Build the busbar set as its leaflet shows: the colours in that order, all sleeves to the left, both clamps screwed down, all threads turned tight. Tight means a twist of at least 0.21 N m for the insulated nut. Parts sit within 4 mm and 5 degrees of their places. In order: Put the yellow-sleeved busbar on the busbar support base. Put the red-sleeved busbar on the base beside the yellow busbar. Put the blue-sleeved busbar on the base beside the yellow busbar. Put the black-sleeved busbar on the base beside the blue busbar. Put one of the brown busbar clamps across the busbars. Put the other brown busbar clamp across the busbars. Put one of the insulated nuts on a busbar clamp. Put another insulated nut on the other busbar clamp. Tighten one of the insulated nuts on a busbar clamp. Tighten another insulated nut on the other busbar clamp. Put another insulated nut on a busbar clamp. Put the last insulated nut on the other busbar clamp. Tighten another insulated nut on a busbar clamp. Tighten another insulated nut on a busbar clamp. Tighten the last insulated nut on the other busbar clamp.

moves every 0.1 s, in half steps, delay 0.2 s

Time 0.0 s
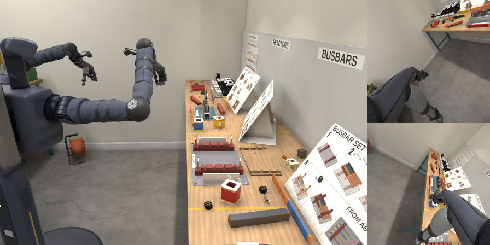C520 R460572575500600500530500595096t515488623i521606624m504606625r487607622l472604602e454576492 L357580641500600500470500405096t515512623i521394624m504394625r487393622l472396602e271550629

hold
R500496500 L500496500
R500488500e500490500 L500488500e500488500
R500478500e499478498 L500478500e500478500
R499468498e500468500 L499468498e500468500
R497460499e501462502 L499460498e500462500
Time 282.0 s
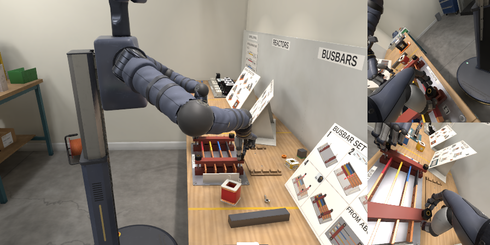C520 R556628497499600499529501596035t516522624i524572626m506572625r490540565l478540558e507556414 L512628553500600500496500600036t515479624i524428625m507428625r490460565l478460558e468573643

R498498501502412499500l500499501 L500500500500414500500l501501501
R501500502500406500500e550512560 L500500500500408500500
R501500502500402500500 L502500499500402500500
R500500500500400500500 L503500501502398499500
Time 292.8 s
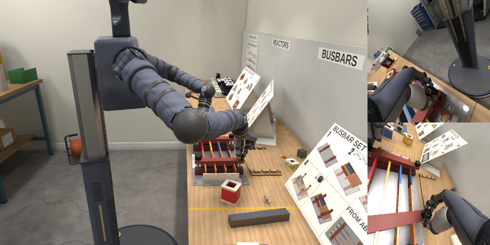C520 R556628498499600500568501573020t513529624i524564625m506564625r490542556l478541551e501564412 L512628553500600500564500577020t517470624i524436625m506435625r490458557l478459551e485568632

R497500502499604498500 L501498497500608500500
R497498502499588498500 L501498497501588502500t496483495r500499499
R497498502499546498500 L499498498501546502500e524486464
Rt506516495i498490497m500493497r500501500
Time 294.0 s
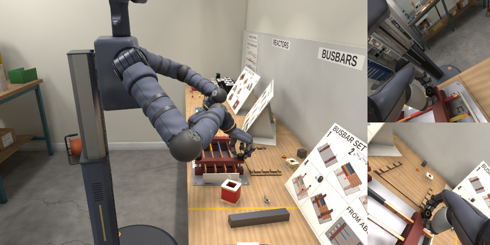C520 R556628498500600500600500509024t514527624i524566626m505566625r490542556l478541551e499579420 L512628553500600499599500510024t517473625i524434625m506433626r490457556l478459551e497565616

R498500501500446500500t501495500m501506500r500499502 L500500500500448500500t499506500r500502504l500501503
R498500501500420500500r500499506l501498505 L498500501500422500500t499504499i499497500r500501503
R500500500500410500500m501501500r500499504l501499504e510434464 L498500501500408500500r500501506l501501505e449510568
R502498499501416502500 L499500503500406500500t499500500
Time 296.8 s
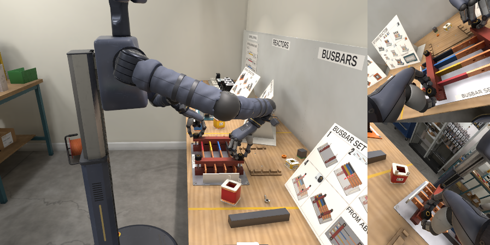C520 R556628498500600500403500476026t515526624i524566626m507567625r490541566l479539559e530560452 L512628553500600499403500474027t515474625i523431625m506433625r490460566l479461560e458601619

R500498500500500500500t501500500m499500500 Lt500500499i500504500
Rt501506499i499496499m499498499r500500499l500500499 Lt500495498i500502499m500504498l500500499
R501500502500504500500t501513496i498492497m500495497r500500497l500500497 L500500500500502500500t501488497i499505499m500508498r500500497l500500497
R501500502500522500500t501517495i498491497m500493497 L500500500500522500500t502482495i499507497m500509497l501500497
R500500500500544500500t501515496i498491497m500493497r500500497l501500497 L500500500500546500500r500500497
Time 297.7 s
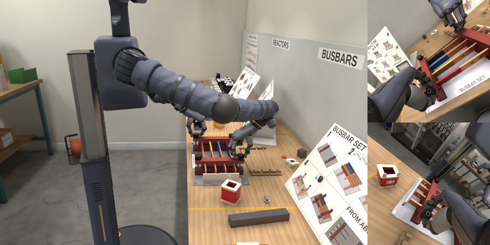C520 R556628498500600499400500509022t514528624i524564625m506565625r490540562l479539555e528562447 L512628553499600500400499508022t516471624i523434625m507435625r490460562l479460556e458595629

R499500498500598500500t503515496i498492498m500496499r500501497l500500498 L499500498498600501500
R499500498500594500500t504517495i498491497m500495498l500501498 L500500500498592501500r499499497l500499498
R499500498502596499500 L501500502498588501500
R496500498502596499500r500501498e449480431 L501500502497586499500
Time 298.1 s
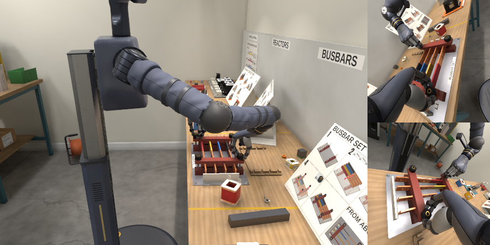C520 R556628498500600499441501581020t513528624i524564625m506563624r490541558l479540553e517563427 L511628553500600501442499582021t516470624i523435625m506435625r491460559l479460553e465574645

R497500499502590499500l500501499 L502500499500586500500m500508497r500499499l500499499
R497500499500582500500 L502500499500590500500
R496500501500576500500 L500500500500596500500
R496500501500570500500 L500500500500602500500t498485496r500499499
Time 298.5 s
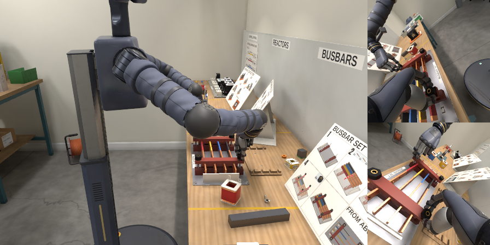C520 R556628498499600499507501600020t513529624i524564625m507563624r490542556l478541551e508559415 L512628553500600500504500600020t517470624i523435625m505435625r490458557l478459552e476566642

R496500501500564500500t506516495r499501500 L499500498500606500500
R496500501499564498500 L499500498501608502500e568490422
R495500503499570498500e484532501 L499500498501610502500
R495500503499580498500 L499500498503610501500
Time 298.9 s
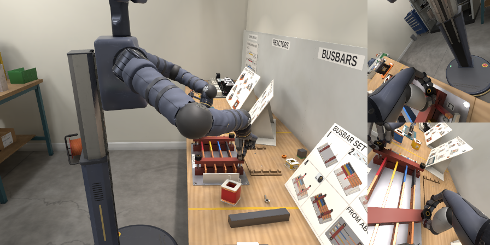C520 R556628498499600500551501586020t513529624i524564625m507564624r490542556l478542551e504558412 L512628553501600499565500576020t517470624i523435625m505435625r490458556l478458551e485566632

R495500503499590498500 L499500498503584501500t497485495
R496500505499598498500 L499498498501540502500
R498498504499580498500 L497498499500512500500
R498498504499538498500
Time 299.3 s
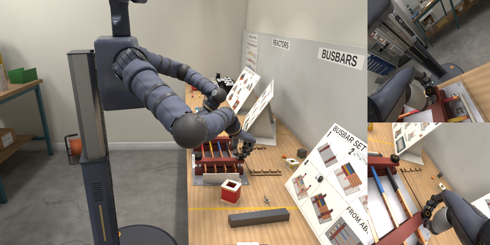C520 R556628497499600500594501533020t513529624i524564625m507564624r490543556l478542551e502570416 L512628553500600499600500509020t517470624i524435625m505435625r490457556l478458551e497563616

hold
R498498504498500501500 Lt496488497i499505499m501506498
Rt507515496m499494498 Lt496486496i499506498m501507497
Lt496485495
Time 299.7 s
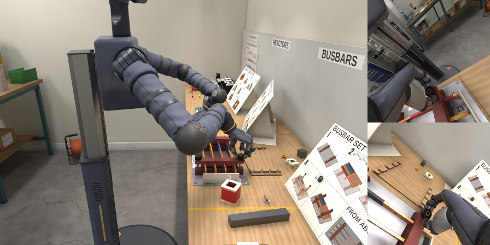C520 R556628497500600500600500507020t513529624i524564625m506564624r490543556l478542551e503573419 L512628553500600499600500507020t516470624i523435625m505435625r490457556l478458551e498563615

Rt503508498i499495499m500497499 L499500498500498500500t498492498i500503499m500504499
R498498504500494500500t499500500i501500500m501500500 L498500497500496500500t501500500i500499500m499500500
R498498504500492500500t499499500i500501500m501502500 L496500498502496499500t501502500i500498500m499499500
R498500504499494498500t500498500i500503500m501503500 L497500499502496499500t500503500i499497500m500498500
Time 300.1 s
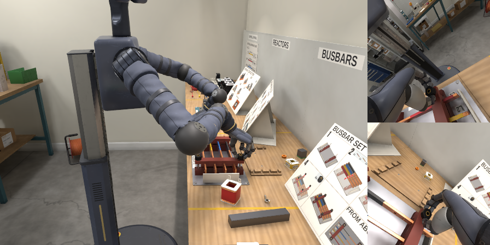C520 R556628498499600500600501507021t514528624i524564625m506563624r490543556l478542551e503573419 L512628553500600499600500508021t515471624i524435625m506434625r490457556l478458551e497563616

R498500504499484498500t501497500i500504500m500504500 L500500500501486502500t500503500i499496500m500496500
R498500504500468500500t501495500i500506500m500506500r500499502l500499501 L500500500501468502500t500505500i500495500m500495500r500501502l500501501
R498500501498446501500t501496500m500505500r500497503l501497503 L498500501500444500500t499504500i500497500m500496500r500503503l500500503e474504544
R499500498498422501500r500498506l501498505 L498500501500418500500r500502506l500501504
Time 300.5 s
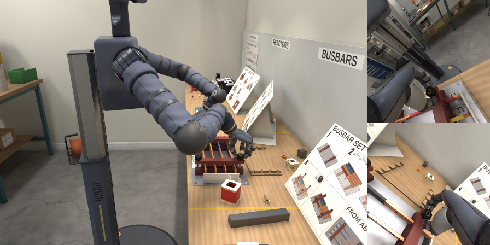C520 R556628498500600500599500514027t513526624i524567625m507568625r490543556l478542551e503572418 L512628552500600500599500514028t516474624i523431625m506432625r490457556l478458551e497564616

R499500498500412500500t501499501m500501501r500499504 L498500501500402500500r500501504
R502498499502418499500r500500503l500500502 L498500501500396500500r500500503l501503504e438508576
R502498499500426500500t501500500r500500502l500500502 L499500503499396498500r500500502l501502503
R502500499500432500500r500500502 L499500503499396498500r500500502l501501503
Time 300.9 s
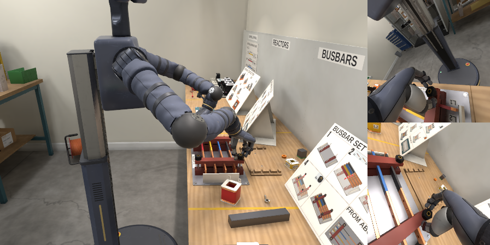C520 R555629498499600499574501568036t514522624i524572625m507572625r490540562l479539556e502561412 L512628552500600500569500573035t515478624i523428625m506428625r490460562l478460555e485566632

R501500497501436502500r500500502l501500502 L500500500500402500500r500500502
R499500498501436502500r500500502 L499498498500410500500r500500502
R500500500500430500500r500500502l500500502 L498500497499414498500r500500502l500500501e445528525
R499500503502420499500 L499500498499418498500
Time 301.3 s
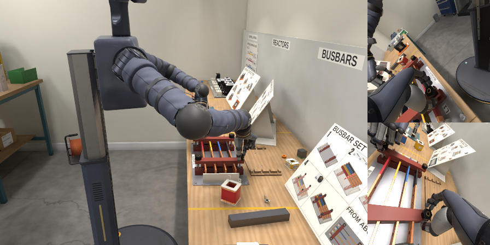C520 R556628498499600499531501595035t515522624i524572625m507572626r490540564l479539558e506558414 L512628553500600501500499600035t515478624i523428625m506428625r490460564l479461559e473567644

R499500503501412502500l500500501 L500500500498418501500
R501498502501408502500 L501500502500412500500
R500498500500404500500 L501500502500406500500
R498500501500402500500 L502500499500400500500
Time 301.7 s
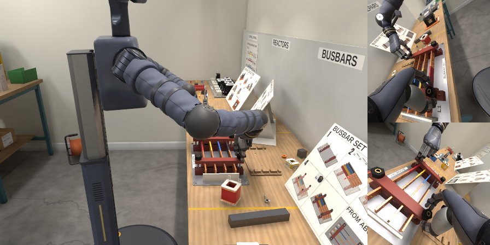C520 R556628498500600500470500595035t515522624i524572625m507572626r490540566l478539559e514563423 L511628553500600500440500580035t515478624i523428625m506428625r490460566l479461560e462577644

R498500501500402500500e551498576 L502500499502396499500
R499500498497402499500 L500500500503396501500
R501500497497402499500 L500500500503408501500
R502502499497402499500 L499500498503444501500
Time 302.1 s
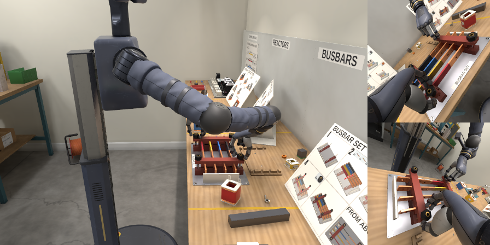C520 R555628498499600501419499558035t515522624i524572625m507572626r490540566l478539559e522564435 L512628553500600499404500527035t515478624i523428625m506428625r490460566l479461560e458590635

R500502500499412498500 L497502499503478501500
R500500500499446498500e516488530
R500500500497480499500
L499500498500500500500
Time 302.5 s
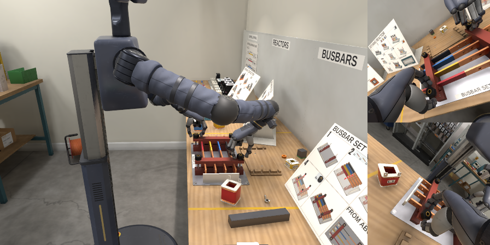C520 R555628498500600501401500486035t515522624i524572625m507572626r490540566l478539559e529562450 L512628553500600499402500481035t515478624i523428625m506428625r490460566l479461560e458600621

hold
R500500500500500500500
hold
hold
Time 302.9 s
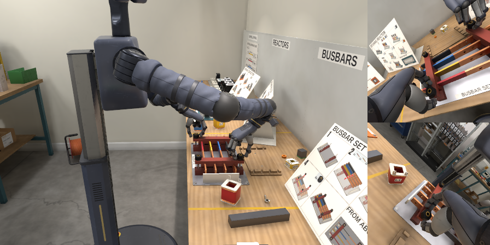C520 R556628498500600500402500482035t515522624i524572625m507572626r490540566l478539559e530561451 L512628553500600499402500481035t515478624i523428625m506428625r490460566l479461560e458600621

R500500500500486500500t500501500i500498500m500498500 L500500500501494502500t500499500m500502500
R500500500500476500500t500504500i500495500m500494500e507490510 L500500500501488502500t500495500i500504500m500505500
R500500500500482500500i500495500 L500500500500490500500
Rt500504500i500495500m500494500 Lt500496500i500504500m500505500
